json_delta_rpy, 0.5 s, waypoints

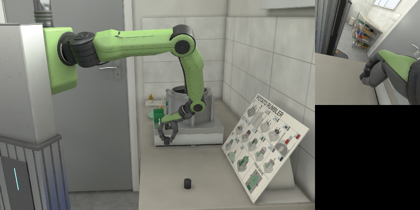R 311 -374 842, -1 14 -99, 1 99 14, 19, tips 15 28 124, 24 62 125, 6 62 125, -10 43 55. Base. Camera -752 -857 1360, 86 42 -30, 44 -90 -2

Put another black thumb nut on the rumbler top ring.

{"arm": {"position": {"x": 1.0, "y": 1.0, "z": 130.8}, "rotation": {"roll": 0.8, "pitch": 0.2, "yaw": 0.0}, "grip": 0.04, "thumb": {"thumb_x": 2.0, "thumb_y": 22.9, "thumb_z": -7.9}, "index": {"index_x": -1.9, "index_y": -10.9, "index_z": -3.9}, "middle": {"middle_x": -0.4, "middle_y": -11.0, "middle_z": -4.9}, "ring": {"ring_x": 0.0, "ring_y": -0.8, "ring_z": 0.6}}}
